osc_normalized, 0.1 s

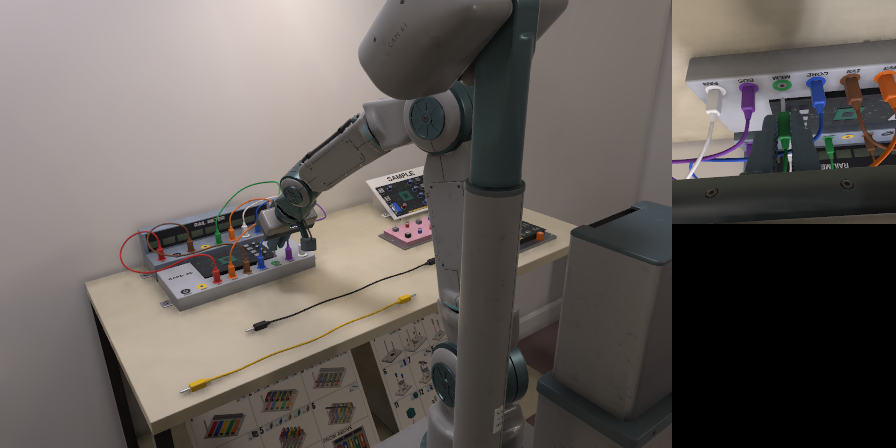R 584 62 84, 64 1 -77, 0 100 0, 11. Base. Camera -393 517 570, 78 -49 -39, -55 -84 -5

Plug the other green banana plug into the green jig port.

[0.000, 0.000, 0.000, 0.000, 0.000, 0.000, 1.00, 0.000, 0.000, 0.000]
